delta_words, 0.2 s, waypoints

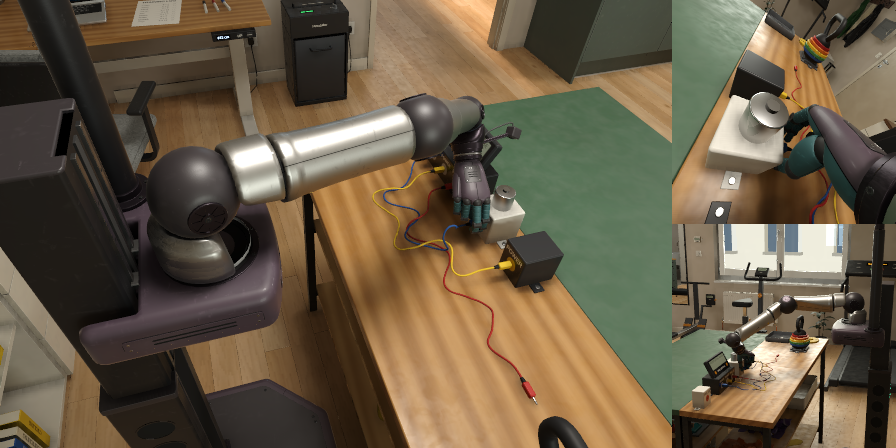R 316 770 766, 9 99 -10, 1 -10 -100, 29, tips 15 25 124, 23 69 125, 6 69 125, -10 40 66, -21 39 59. Base. Camera 816, 0 71 70, 100 -1 0

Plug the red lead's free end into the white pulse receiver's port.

R left 4 up 13 near 7 tipaway 0 close 11t502511497i500495498m500495498r500500499l500500500 B500500500
